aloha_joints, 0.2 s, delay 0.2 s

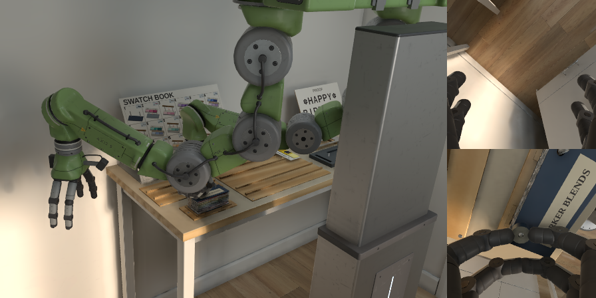R joints -43 11 32 57 142 123 -26, 422 147 50, -4 6 -100, -89 -46 0, 13, tips 18 -14 130, 18 14 130, -18 5 129, -18 -5 129. L joints 46 0 44 73 107 163 17, 381 510 144, 0 0 -100, -72 69 0, 126, tips 18 72 147, 18 -72 147, -18 -71 147, -18 71 147. Torso joints 766. Base. Camera -583 791 711, 74 -55 -39, -59 -81 4
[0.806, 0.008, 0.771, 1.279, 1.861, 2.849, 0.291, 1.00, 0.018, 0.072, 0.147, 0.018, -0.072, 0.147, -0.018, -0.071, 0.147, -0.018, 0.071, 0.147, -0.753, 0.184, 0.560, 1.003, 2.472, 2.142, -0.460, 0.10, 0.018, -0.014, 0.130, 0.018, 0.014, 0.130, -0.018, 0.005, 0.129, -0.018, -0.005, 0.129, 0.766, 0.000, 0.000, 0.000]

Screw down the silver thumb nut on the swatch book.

[0.806, 0.008, 0.771, 1.278, 1.861, 2.850, 0.291, 1.00, 0.018, 0.072, 0.147, 0.018, -0.072, 0.147, -0.018, -0.071, 0.147, -0.018, 0.071, 0.147, -0.757, 0.196, 0.525, 1.032, 2.469, 2.122, -0.180, 0.00, 0.018, 0.001, 0.121, 0.018, -0.009, 0.116, -0.018, -0.015, 0.115, -0.018, 0.015, 0.115, 0.766, 0.000, 0.000, 0.000]
